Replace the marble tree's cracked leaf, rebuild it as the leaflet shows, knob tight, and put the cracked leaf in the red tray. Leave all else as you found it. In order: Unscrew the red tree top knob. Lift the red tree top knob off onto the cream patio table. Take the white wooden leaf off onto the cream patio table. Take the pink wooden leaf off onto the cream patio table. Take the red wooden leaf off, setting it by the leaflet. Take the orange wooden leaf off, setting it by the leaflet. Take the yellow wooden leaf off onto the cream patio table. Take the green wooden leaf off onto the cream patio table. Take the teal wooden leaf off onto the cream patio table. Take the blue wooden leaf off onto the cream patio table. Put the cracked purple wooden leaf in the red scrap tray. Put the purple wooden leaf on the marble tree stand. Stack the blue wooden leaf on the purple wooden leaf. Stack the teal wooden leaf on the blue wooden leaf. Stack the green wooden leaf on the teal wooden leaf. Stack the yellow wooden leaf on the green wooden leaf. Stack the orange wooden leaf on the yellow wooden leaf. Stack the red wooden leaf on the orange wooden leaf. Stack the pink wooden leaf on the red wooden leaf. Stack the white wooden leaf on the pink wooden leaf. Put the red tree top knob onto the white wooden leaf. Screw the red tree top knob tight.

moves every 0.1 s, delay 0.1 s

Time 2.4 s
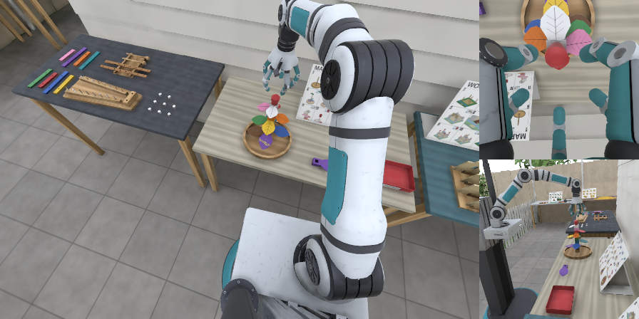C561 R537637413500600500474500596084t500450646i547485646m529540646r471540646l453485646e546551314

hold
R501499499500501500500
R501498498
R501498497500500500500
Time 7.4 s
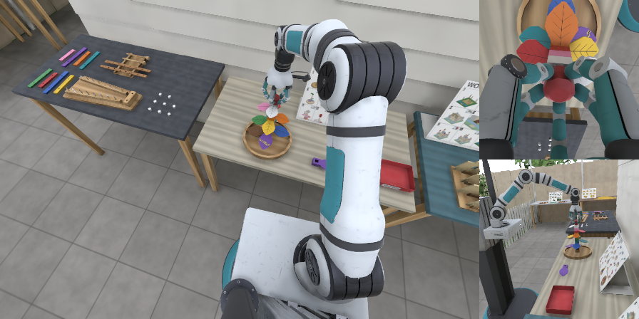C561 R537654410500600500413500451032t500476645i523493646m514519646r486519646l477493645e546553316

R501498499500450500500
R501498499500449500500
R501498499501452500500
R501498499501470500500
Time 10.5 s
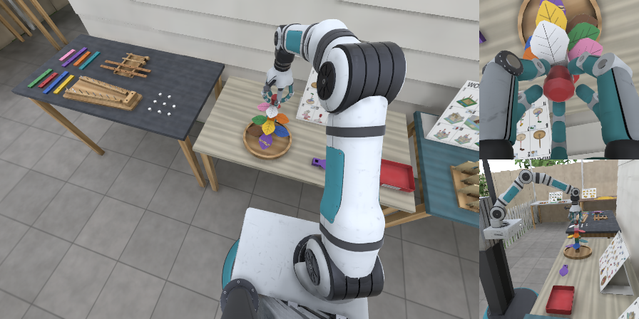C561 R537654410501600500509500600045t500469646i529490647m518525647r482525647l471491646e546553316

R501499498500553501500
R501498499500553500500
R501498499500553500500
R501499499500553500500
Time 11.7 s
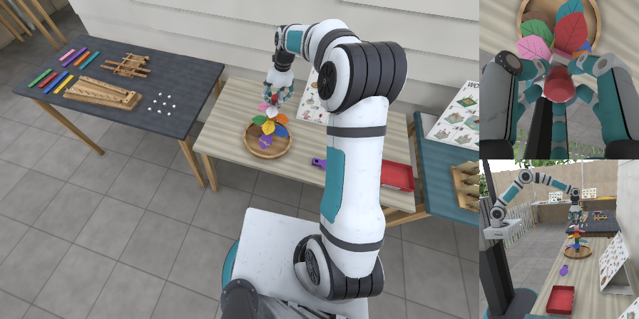C561 R537654410500600500562500421045t500469646i529490647m518525647r482525647l471490646e546553316

R501499498500518500500
hold
hold
Rm499499500r501499500
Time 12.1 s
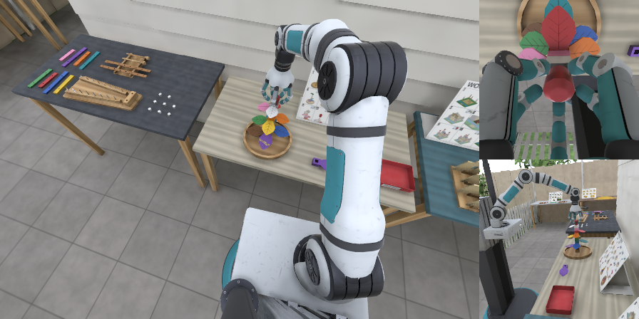C561 R537654410500600500530500405045t500469646i529490647m518525647r482525647l471490646e546553316

Rt500503500i496501500m497497500r503496500l503501500
Rt500507500i495502500m496496500r504495500l504502500
R501499499500499500500t500505500i495502500m497495500l504502500
Rt500504500i495502500m497495500r504495500l504502500
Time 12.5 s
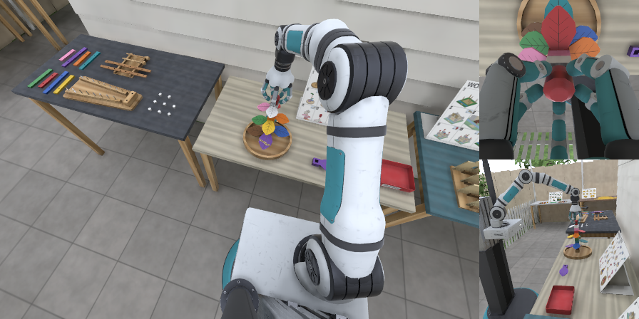C561 R537654410500600500531500405037t500474646i526492647m516522647r484521647l474491646e546553316

Rt500499500i495502499m499498499r501499499l504501500
R501499499500496500500i499500499m500499499l502501500
R500499499500478500500t500505498i493502496m495493496r506493496l506502497
R500499499501459500500t500511496i486504493m491487493r510487493l513504493
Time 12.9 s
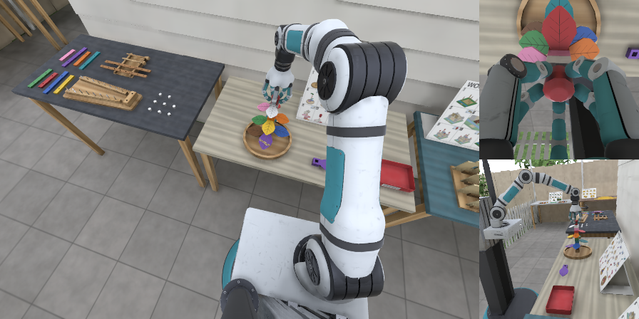C561 R537654410500600499537499407036t500473647i524492647m515521647r485521647l475492647e546553316

R501499499501450500500t500514494i481506490m488483490r513483490l518506490
R501498499500447500500
R501498499500447500500
R500498499500447500500
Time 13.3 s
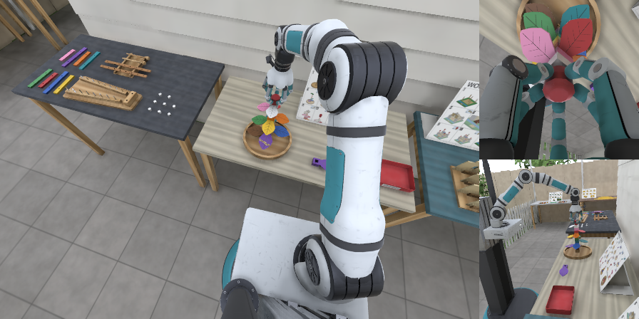C561 R537654410500600500590500457032t500476646i523493646m514519646r485519647l477492646e546553316

R500498499500447500500
R501498499500447500500
R501498498500447501500
R501498498500447500500
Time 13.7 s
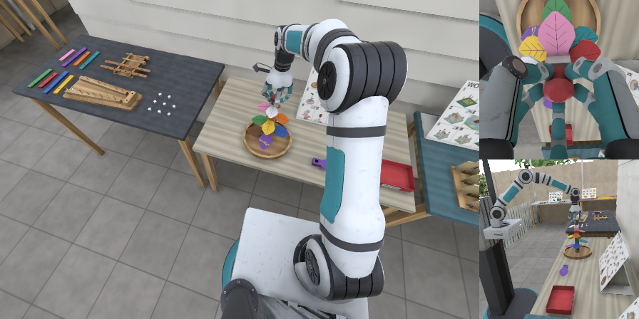C561 R537654410500600500594500534032t500476646i523493646m514519646r485519647l477492646e546553316

R501498498500447500500i482505491l516507492
R500498498500447500500
R501498499500447500500
R501498499500447500500
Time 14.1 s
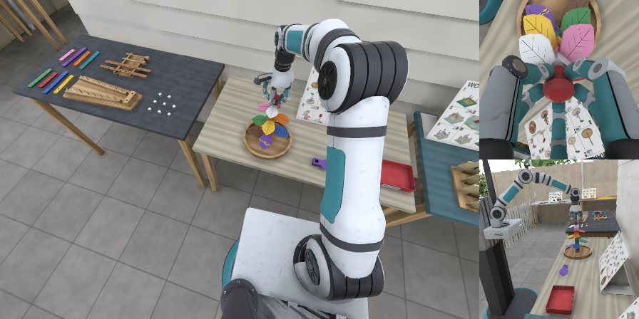C561 R537654410500600500542500591032t500476646i523493646m514519646r485519647l477492646e546553315

R501498498500447500500
R501498498500447500500
R501498499500446500500
R501498499500446500500
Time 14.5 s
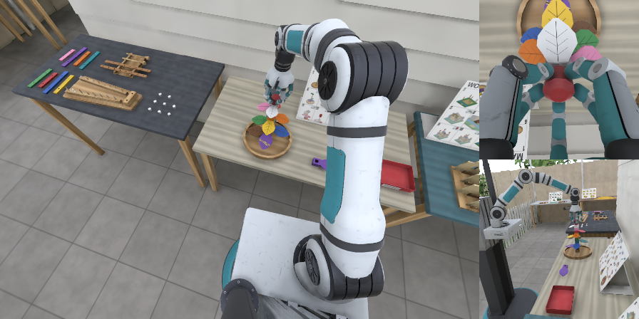C561 R537654410500600500464500593032t500476646i523493646m514519646r486519647l477492646e546553315

R501498499500447500500
R501498499500447500500
R501498499500447500500
R501498499500447500500
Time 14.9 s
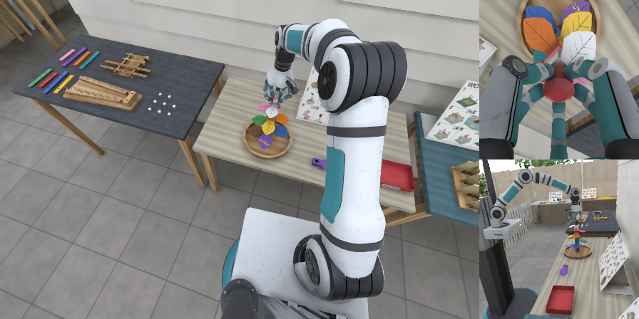C561 R537654410500600500408500539032t500476646i523493646m514519646r486519647l477492646e546553316

R501498499500447500500
R501498499501447500500
R501498499501447500500
R501498499500447500500
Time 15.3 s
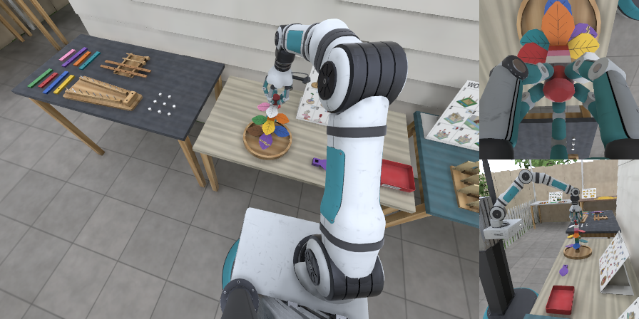C561 R537654410500600500407500462032t500476646i523493646m514519646r486519647l477492646e546553316

R501498499500447500500
R501498499500447500500
R501498499501447500500
R501498499501460500500
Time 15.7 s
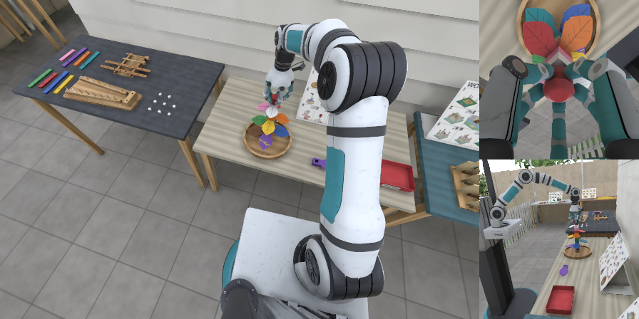C561 R537654410500600500462500407032t500476646i523493646m514519646r486519647l477492646e546553316

R501498499500482500500i482504491m489483490r513484490l515507492
hold
hold
Rt500509496i487503494m492488494r510489493l511505495
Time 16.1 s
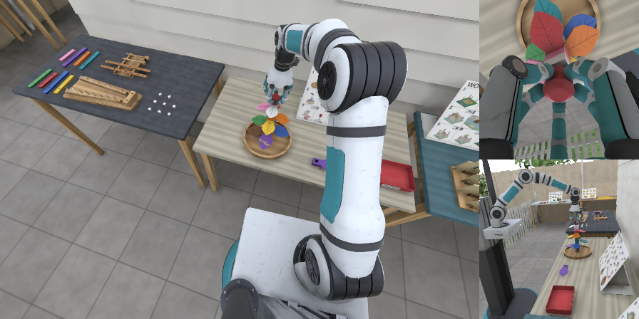C561 R537654410500600500487500401032t500476646i523493646m514519646r486519647l477492646e546553316

Rt500503499i496501499m498496499r503497499l503501499
Rt500499500i501500500m500501500r499500500l499500500
Rr499500500
Rt500499499m500500499r500500499
R500499499500504500500i501500499m500500499r500500499l499500499
R500499499500522500500t500497499i503499499m502502499r498502499l497499499
R501499499500541500500t500495501i505498500m503505500r496505500l495498500
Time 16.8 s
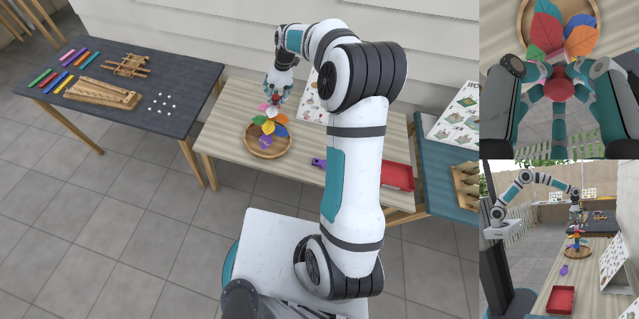C561 R537654410500600500485500401036t500474646i525492647m515521647r485521647l475492646e546553316

R501499498501551500500t500496501m503505500r497504500l496498501
R501499498501553500500m502503500
R500499498500553500500m501500500
R501499499500553500500
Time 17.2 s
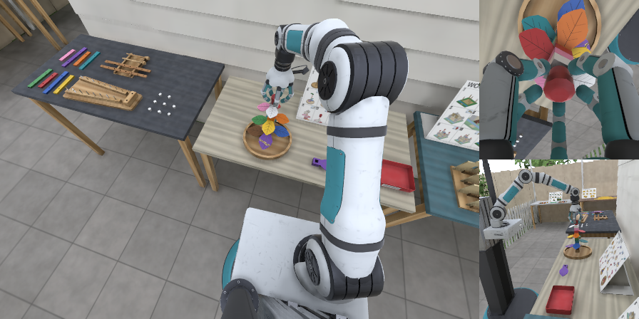C561 R537654410500600500425500434046t500469647i529491646m518526647r481525647l471490647e546553315

R501499499500553500500
R501499499500553500500
R501499498500553501500r501500500
R501499498500553500500
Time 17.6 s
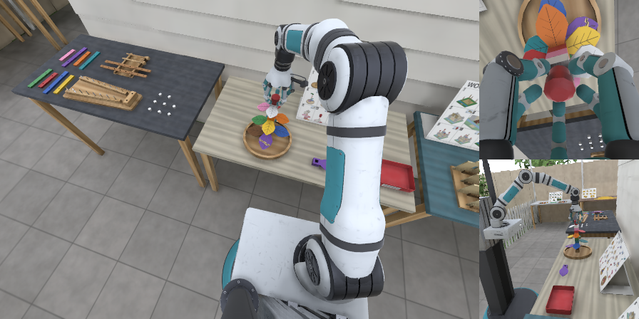C561 R537654410500600500400500507046t500469647i530491646m519525647r481525647l470490647e546553316

R501498499500553500500
R500499499500553500500
R500499499500553500500
R501499499500553500500
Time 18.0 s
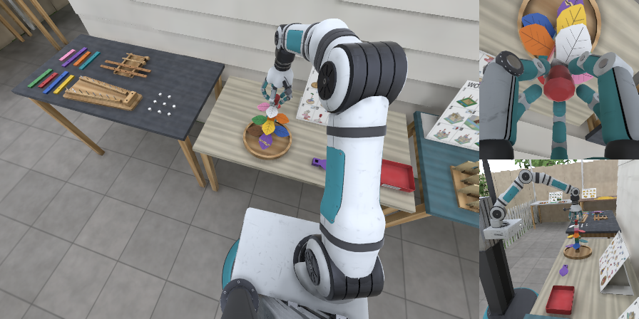C561 R537654410500600500435500576046t500469647i530491646m519525647r482526647l470490647e546553316

R501498499501553500500
R501499498501553500500
R501499498500553500500
R501499499500553501500
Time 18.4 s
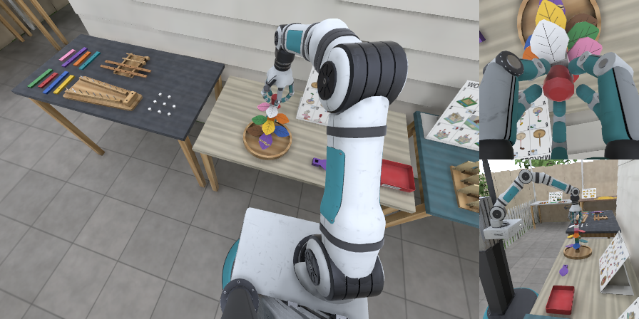C561 R537654410500600500509500600046t500469647i530491646m519525647r482526647l470490647e546553316

R501499499500553501500
R501498498500553500500
R500498498500553500500
R500499499500553500500
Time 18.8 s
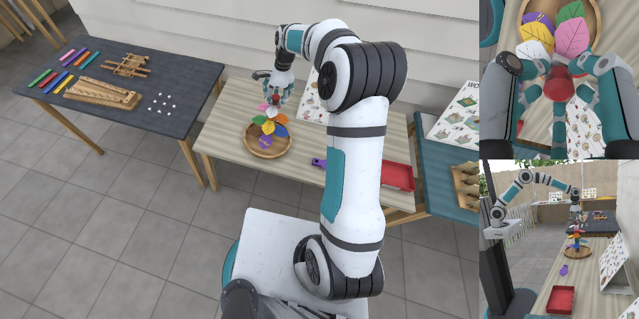C561 R537654410500600500577500563046t500469647i530491646m519525647r482526647l470490647e546553316

R501499499500553500500
R501499499500553500500
R501499499501553500500
R501499499501553500500
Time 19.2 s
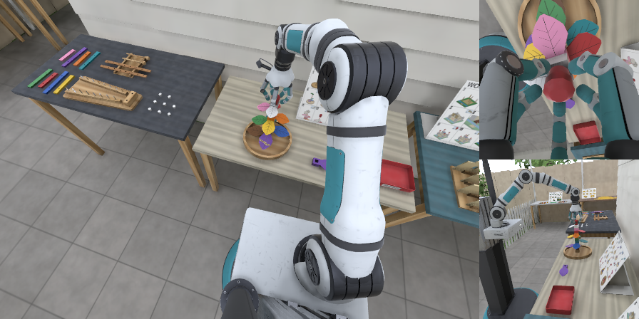C561 R537654410500600499599500489046t500469647i530491646m519525647r482526647l470490647e546553316

R501498498500553500500
R501499498500553500500
R500499499500553500500
R500499499500539500500
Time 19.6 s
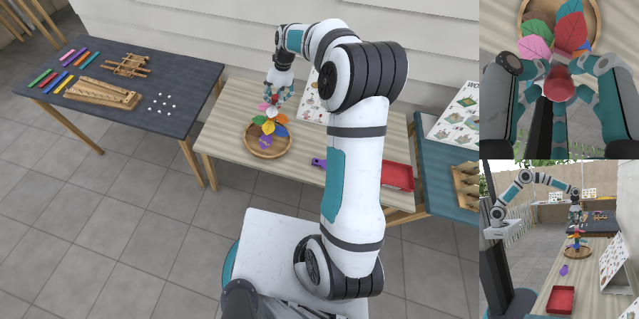C561 R537654410500600500562500421046t500469647i530491646m519525647r482526647l470490647e546553316

R501499498500518500500
R501499498
hold
Rt500501500r500499500l501501500
